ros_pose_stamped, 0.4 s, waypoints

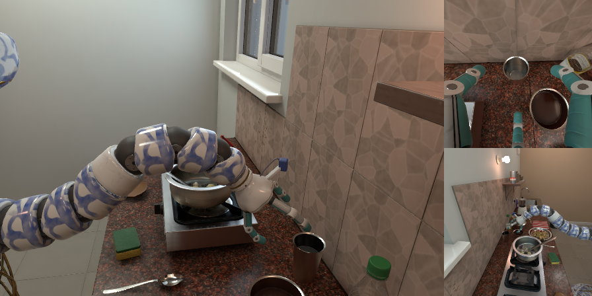R 816 465 980, 51 47 -72, 33 -88 -35, 121, tips 0 -68 147, 59 34 146, -59 34 146. Camera 1021 -138 1403, -50 78 -37, 84 55 3
pose: {position: {x: 0.8158, y: 0.4647, z: 0.9797}, orientation: {x: -0.921, y: -0.106, z: -0.301, w: 0.223}}
gripper: {position: 0.1210}
thumb: {thumb_x: 0.0000, thumb_y: -0.0685, thumb_z: 0.1469}
index: {index_x: 0.0594, index_y: 0.0344, index_z: 0.1464}
middle: {middle_x: -0.0593, middle_y: 0.0343, middle_z: 0.1464}

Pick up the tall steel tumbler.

pose: {position: {x: 0.8156, y: 0.4643, z: 0.9532}, orientation: {x: -0.921, y: -0.106, z: -0.301, w: 0.222}}
gripper: {position: 0.1212}
thumb: {thumb_x: 0.0000, thumb_y: -0.0686, thumb_z: 0.1468}
index: {index_x: 0.0597, index_y: 0.0344, index_z: 0.1464}
middle: {middle_x: -0.0596, middle_y: 0.0344, middle_z: 0.1464}
